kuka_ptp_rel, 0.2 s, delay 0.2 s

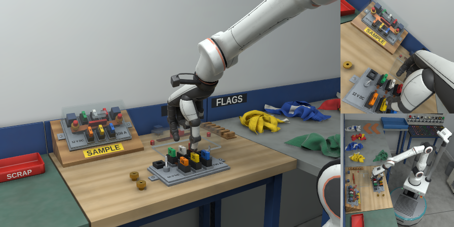R joints 50 -7 125 -16 29 2, 391 -389 87, -2 -2 -100, 59 -80 0, 46, tips 22 20 176, 21 113 178, 9 62 105, -14 57 94, -31 56 85. Torso joints 402. Base. Camera 311 536 415, 12 -96 -26, -99 -12 -2

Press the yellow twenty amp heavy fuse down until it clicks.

PTP_REL {A1 0.04, A2 0.77, A3 0.73, A4 -0.09, A5 -1.71, A6 1.00}
GRIP(47.1)
